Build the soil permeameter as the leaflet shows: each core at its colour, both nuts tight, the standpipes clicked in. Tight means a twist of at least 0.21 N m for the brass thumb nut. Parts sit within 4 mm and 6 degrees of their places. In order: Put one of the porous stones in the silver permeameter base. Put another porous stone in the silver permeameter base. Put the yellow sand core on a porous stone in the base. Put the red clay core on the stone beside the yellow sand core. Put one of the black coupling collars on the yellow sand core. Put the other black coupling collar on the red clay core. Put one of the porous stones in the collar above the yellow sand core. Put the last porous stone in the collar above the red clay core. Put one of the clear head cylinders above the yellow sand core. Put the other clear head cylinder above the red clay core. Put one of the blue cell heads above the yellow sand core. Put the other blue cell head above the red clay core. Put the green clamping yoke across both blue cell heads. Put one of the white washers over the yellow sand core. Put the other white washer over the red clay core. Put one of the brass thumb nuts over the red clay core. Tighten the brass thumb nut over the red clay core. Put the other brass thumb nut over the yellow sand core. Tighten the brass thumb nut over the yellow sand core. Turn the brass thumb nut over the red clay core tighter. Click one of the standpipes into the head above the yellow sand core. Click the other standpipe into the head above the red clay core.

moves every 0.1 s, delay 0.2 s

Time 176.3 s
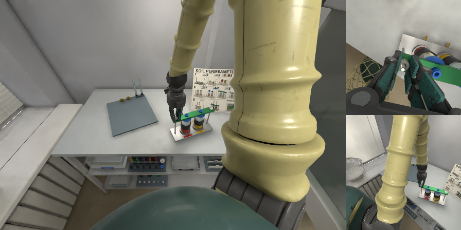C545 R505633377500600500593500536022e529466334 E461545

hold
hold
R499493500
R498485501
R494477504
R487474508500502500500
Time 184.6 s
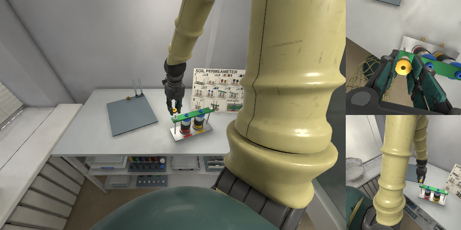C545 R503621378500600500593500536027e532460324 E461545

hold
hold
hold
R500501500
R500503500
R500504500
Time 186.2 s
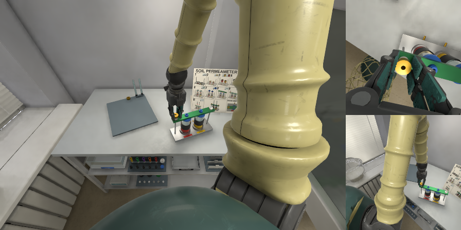C545 R505629377500600500593500536027e529464330 E461545

hold
hold
hold
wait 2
R500499500500521500500
R500499500500542500500
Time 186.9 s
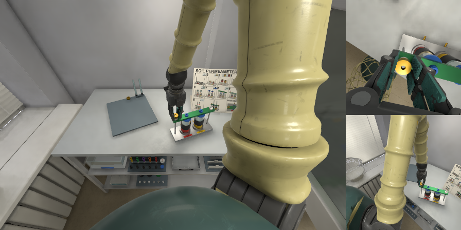C545 R505629377500600500593500536027e529464330 E461545

R500499500500550500500
R500499500500551500500
R500499500500551500500
R500498500500551500500
R500498500500551499500
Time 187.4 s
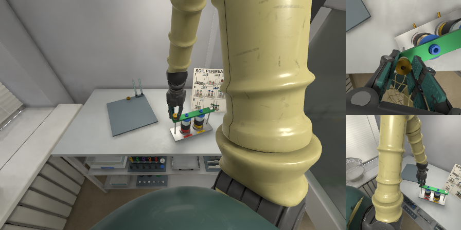C545 R505630377500600500591500460027e517464326 E461545

R500498501500550499500
R500498501500551500500
R500498501500551500500
R500498501499551499500
R500498502499547499514
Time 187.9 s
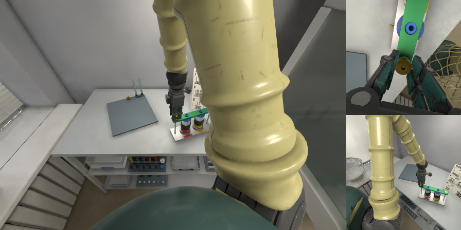C545 R505630377499600500519500402027e498466320 E461545

R499498502500530499500
hold
hold
R501500499500496500500
R501500499500477500500
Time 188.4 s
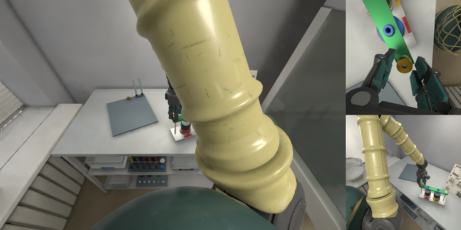C545 R504629378500600500465500406041e482471315 E461545

R500500499500456500500
R501500500500447500500
R501500500500445500500
R499500499500445500500
R498499499500445500500
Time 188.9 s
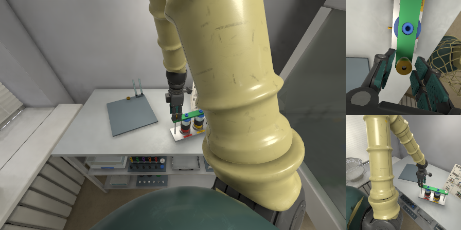C545 R505629378500600500529500404041e494467319 E461545

R500499499501446500500e540495513
R500500500500446500500
R500500500500446500500
R499500500500446500500
R499500499500445501500
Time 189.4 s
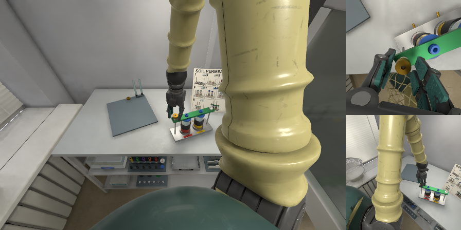C545 R504630378500600500597500477041e516464326 E461545

R500500499500445501500
R500500499500446500500
R500500499501446500500
R499499499501446500500
R499499499500446500500
